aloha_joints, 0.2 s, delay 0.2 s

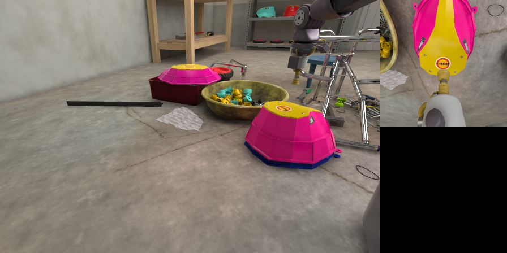R joints 46 68 85 101 1 -68 70, 478 -446 252, 1 1 -100, -89 45 -1, 40. Torso joints 192. Camera 462 312 443, 43 -78 -45, -88 -47 -2
[0.810, 1.191, 0.085, 0.101, 0.011, -1.189, 1.222, 1.00, 0.192]

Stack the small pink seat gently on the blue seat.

[0.810, 1.240, 0.079, 0.095, 0.011, -1.239, 1.223, 1.00, 0.192]
